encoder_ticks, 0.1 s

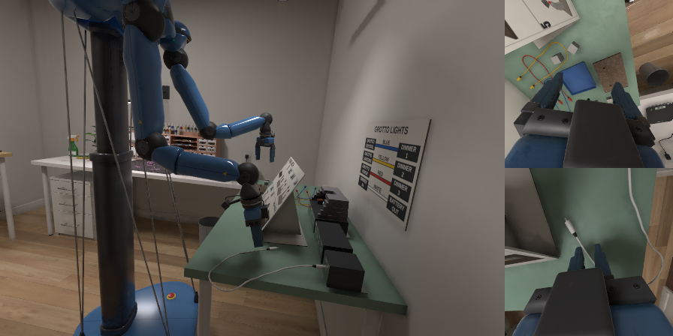R joints 15 -3 89 1 -72 -5, 456 -310 49, 24 -4 -97, -18 -98 0, 22. L joints 9 21 90 1 -108 -149, 562 290 224, 6 -1 -100, -65 76 -4, 94. Torso joints 845. Base. Camera 329 -978 422, 13 97 -20, 99 -11 8
2216,2017,3056,2062,1228,1993,22,2152,2291,3075,2058,815,358,94,845,0,0,2048

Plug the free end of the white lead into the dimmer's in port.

2211,2036,3037,2051,1285,2043,22,2152,2291,3075,2058,815,358,94,845,0,0,2048
